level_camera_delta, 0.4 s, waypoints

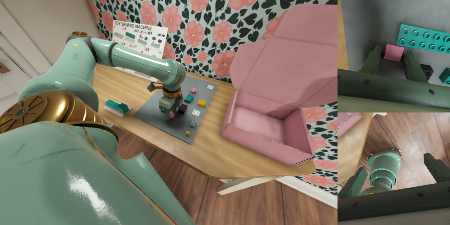R 412 194 -19, 0 100 0, 66 0 -75, 110. L 11 401 342, 1 100 0, 51 0 86, 46. Base. Head 49 49. Camera 423, 0 75 66, 100 0 0

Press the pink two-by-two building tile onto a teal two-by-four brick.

R500500500 L500501500500500500474 B500500500
